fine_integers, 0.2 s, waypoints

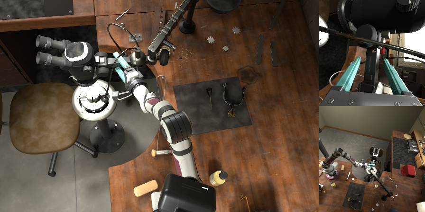R 548 187 1098, 84 38 -38, 41 0 91, 60. Camera -22 175 2221, 32 -10 -94, -13 -99 6
54798,18747,109757,13745,17759,13277,6049

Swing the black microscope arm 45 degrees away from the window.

55646,19167,109457,13730,17689,13319,2049
